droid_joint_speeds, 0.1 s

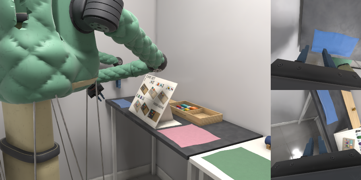R joints 66 -2 -108 96 25 -89 51, 613 290 108, 64 0 -76, 66 -52 55, 16. L joints 72 39 -90 58 85 -73 -11, 964 422 122, -1 -3 -100, -50 -86 3, 44. Torso joints 931. Base. Camera -619 -877 537, 80 56 -21, 58 -82 -1

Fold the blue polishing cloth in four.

[0.00, 0.00, 0.00, 0.00, 0.00, 0.00, 0.00, 0.86, -0.09, -0.04, 0.02, -0.08, -0.03, 0.08, -0.03, 0.60, 0.000, 0.000, 0.000, 0.00]
